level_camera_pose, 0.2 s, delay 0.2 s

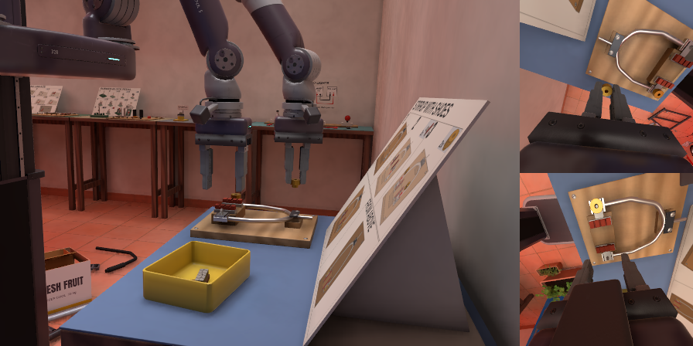R -63 171 820, 1 100 0, 98 -1 -20, 54. L 78 171 901, -1 100 0, -100 -1 -1, 18. Base. Camera 267, 1 18 98, 100 -3 0
R484543455501600500598499480054 L520543475499600500400499499018 B500500500

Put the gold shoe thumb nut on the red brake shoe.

R478538434501600500598500480054 L516542473499600500400499494000
